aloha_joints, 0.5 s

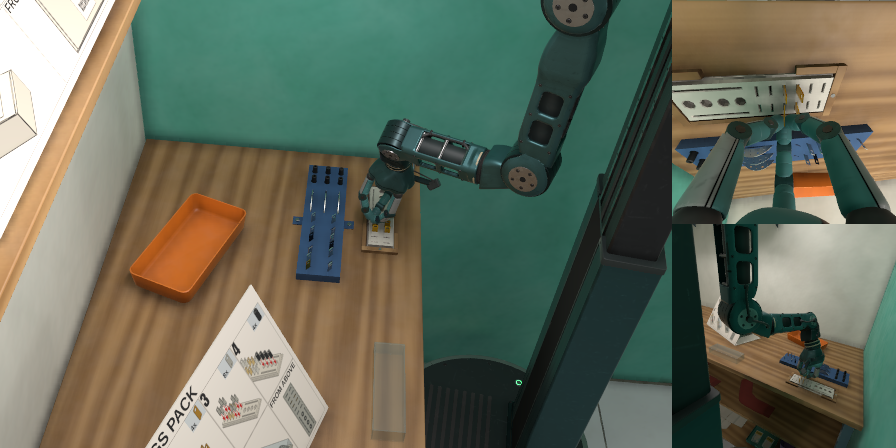R joints 18 -6 91 -29 -80 -77, 357 -113 43, 24 13 -96, 37 90 22, 0, tips 0 -7 152, 7 4 152, -5 3 152. Torso joints 845. Base. Camera 266 1198 1292, 9 -71 -70, -98 -19 6
[0.310, -0.097, 1.587, -0.499, -1.401, -1.352, 0.00, 0.000, -0.007, 0.152, 0.007, 0.004, 0.152, -0.005, 0.003, 0.152, 0.845, 0.000, 0.000, 0.000]

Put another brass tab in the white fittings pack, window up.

[0.311, -0.095, 1.559, -0.501, -1.379, -1.341, 0.00, 0.000, -0.002, 0.150, 0.002, -0.002, 0.148, -0.001, 0.001, 0.150, 0.845, 0.000, 0.000, 0.000]
